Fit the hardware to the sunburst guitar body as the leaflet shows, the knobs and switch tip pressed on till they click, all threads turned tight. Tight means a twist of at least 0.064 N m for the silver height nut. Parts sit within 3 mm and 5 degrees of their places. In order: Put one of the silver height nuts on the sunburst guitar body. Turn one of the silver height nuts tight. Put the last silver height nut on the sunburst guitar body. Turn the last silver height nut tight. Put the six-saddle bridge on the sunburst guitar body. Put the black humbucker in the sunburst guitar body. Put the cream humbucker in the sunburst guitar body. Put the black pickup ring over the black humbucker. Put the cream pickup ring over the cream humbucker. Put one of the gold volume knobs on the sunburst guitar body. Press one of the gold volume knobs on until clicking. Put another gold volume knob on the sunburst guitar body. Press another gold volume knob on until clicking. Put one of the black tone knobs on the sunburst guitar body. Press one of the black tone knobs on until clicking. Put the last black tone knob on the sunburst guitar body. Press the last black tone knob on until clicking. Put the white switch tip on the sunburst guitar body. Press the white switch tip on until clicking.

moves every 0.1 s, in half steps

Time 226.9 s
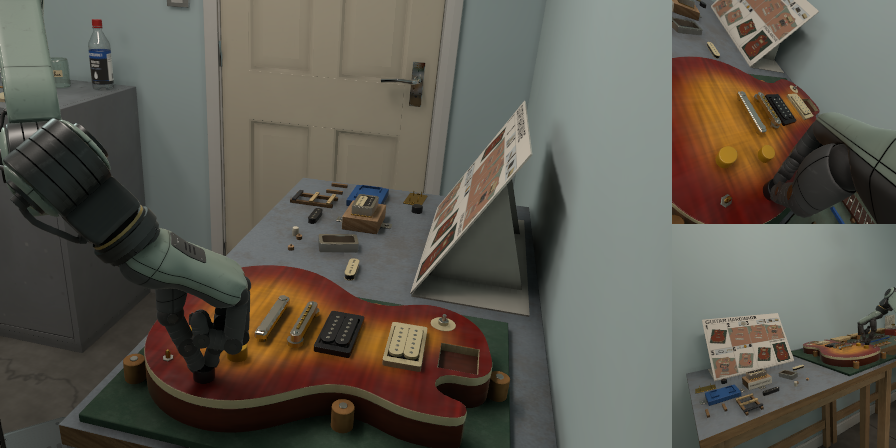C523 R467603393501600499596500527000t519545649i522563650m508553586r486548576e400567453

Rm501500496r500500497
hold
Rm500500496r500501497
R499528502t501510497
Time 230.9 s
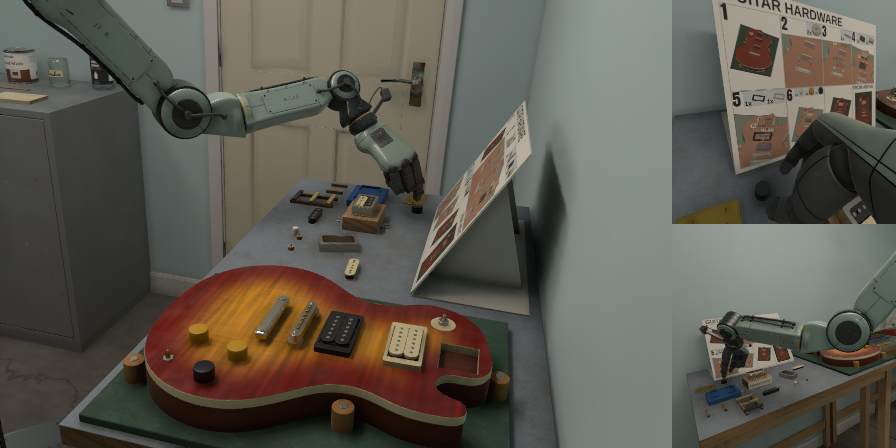C523 R545611564536591520550500414019t519530649i520583650m508552590r486549580e428566539

R511514505
hold
hold
hold
hold
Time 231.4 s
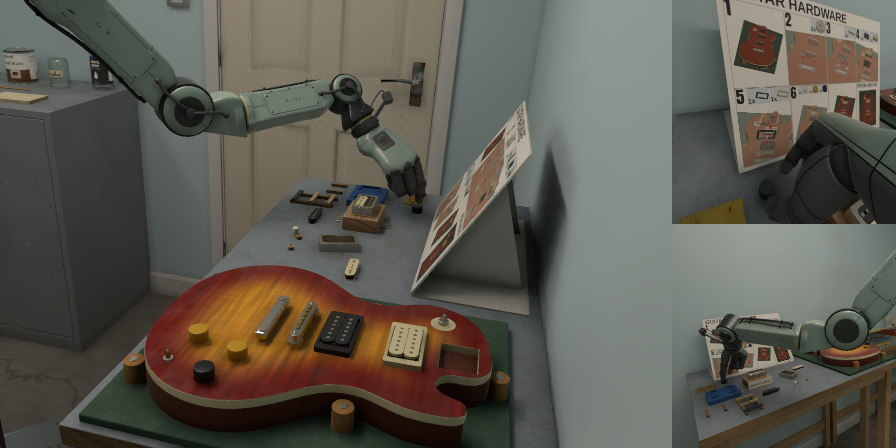C523 R546613565536591521551500414019t519530649i520583650m508552590r486549580e429565539

R509510501
R515522503
R517526504
R517526504
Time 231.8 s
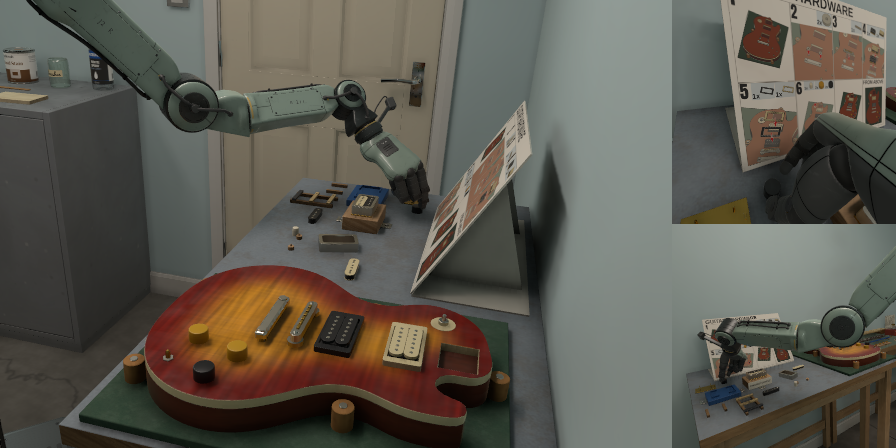C523 R549617565536591521551500414019t519530649i520583650m508552590r486549580e432563540

R512520504
R505514503
R502506501
R500502500
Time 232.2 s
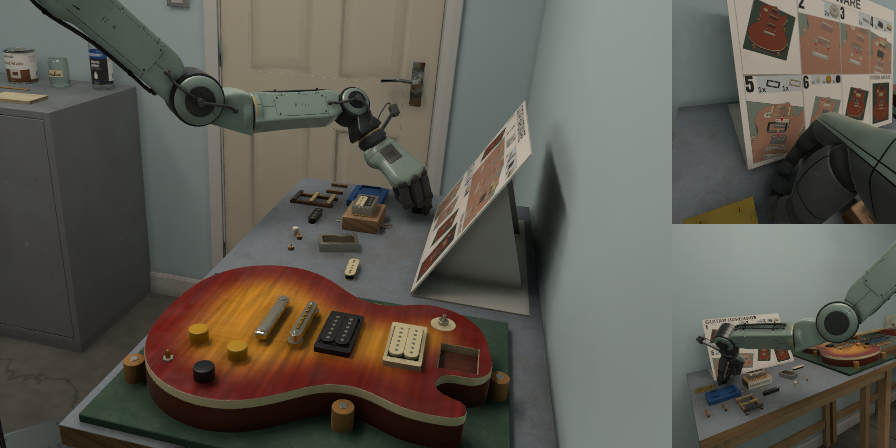C523 R551620566536591521551500414019t519530649i520583650m508552590r486549580e434561541

hold
Rt500504500i500496500
Rt500505500i500495500
Ri501495500
Rt500505500i501495500
